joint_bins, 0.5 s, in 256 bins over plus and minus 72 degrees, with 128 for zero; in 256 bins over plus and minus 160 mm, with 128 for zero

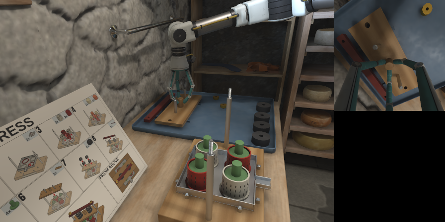R joints 85 45 -98 64 91 -77 -97, 685 -432 60, 0 0 -100, -44 90 0, 24, tips 0 -19 199, 16 9 200, -14 8 200. Torso joints 383. Base. Camera 432 450 453, 31 -85 -43, -95 -31 -6

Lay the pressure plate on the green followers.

133 132 129 141 127 123 136 24 128 150 120 101 113 115 152 114 115 128 128 128 128
